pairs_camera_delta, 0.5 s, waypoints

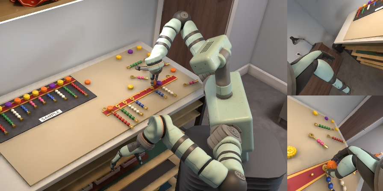R 49 -70 2009, -8 79 61, 26 -57 78, 22, tips 13 20 105, 18 55 105, 3 55 106. L -58 242 1392, -9 79 61, 96 -10 26, 81, tips 13 10 103, 18 -89 104, 3 -90 105. Base. Camera 1227, 9 -79 -61

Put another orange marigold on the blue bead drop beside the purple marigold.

R: position x=-1 y=+0 z=+4 rotation rx=+0.4 ry=-0.1 rz=+0.1 grip=-14 thumb thumb_x=-1 thumb_y=+8 thumb_z=-2 index index_x=+0 index_y=-3 index_z=-1 middle middle_x=+1 middle_y=-6 middle_z=-2 | L: position x=+0 y=+0 z=+0 rotation rx=+0.1 ry=+0.2 rz=+0.1 | base forward=+0 left=+0 turn_left=+0.0
